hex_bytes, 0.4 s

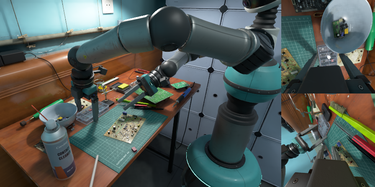R -63 336 543, -77 43 -47, 55 82 -16, 24. L -198 367 526, -10 98 18, -83 -19 53, 76. Camera 390, 0 47 88, 100 0 0

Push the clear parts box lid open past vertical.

800800800800800800B3680C7FC8077EF7FD801548
